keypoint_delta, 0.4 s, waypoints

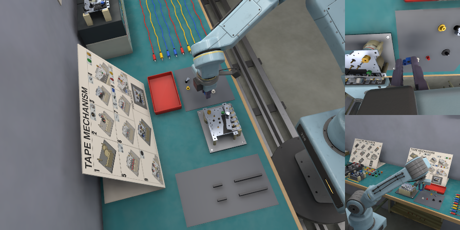R 35 728 513, -1 100 0, -38 -1 92, 17. Camera 791, -10 85 51, 99 12 0

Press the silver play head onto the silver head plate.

R546467412496501508509501492
